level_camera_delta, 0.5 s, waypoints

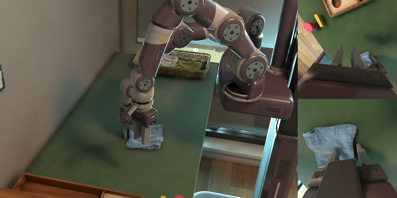R -44 939 1233, 6 100 1, -100 6 -4, 56. L -9 772 995, 0 100 0, -72 0 69, 28. Base. Camera 1744, 1 53 85, 100 -2 0

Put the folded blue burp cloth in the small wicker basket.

R495499500500500500500 L500500500 B500500500
